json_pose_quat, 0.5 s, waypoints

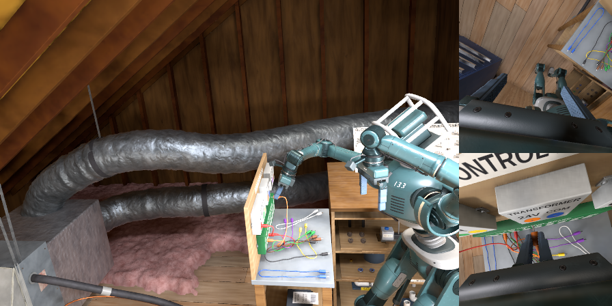R 517 -310 237, 44 -14 -89, -32 -95 -1, 12. L 331 250 448, 0 0 -100, 0 -100 0, 110. Base. Camera 886 1316 1038, -10 -94 -32, -98 14 -11
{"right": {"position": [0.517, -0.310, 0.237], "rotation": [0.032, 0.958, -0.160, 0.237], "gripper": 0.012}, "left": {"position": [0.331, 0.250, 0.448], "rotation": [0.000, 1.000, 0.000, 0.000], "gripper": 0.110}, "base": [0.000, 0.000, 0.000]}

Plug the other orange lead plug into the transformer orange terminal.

{"right": {"position": [0.519, -0.310, 0.237], "rotation": [0.034, 0.956, -0.168, 0.239], "gripper": 0.000}}
